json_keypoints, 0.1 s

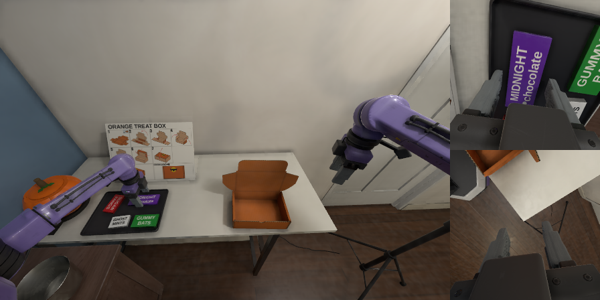R 450 -378 270, 0 0 -100, 91 -41 0, 50. L 547 355 35, -1 0 -100, -100 0 1, 66. Base. Camera 136 -3 647, 76 -3 -64, -4 -100 0
{"right": {"points": [450.2, -378.9, 390.0, 418.5, -364.1, 270.0, 482.2, -392.4, 269.9]}, "left": {"points": [547.6, 354.9, 154.8, 504.1, 354.6, 35.0, 589.8, 354.5, 34.5]}, "base": [0.0, 0.0, 0.000]}

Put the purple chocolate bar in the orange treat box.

{"right": {"points": [449.9, -379.0, 390.0, 418.2, -364.2, 270.0, 482.0, -392.5, 270.0]}, "left": {"points": [546.0, 354.0, 139.6, 503.1, 353.6, 19.6, 588.8, 353.6, 19.6]}}
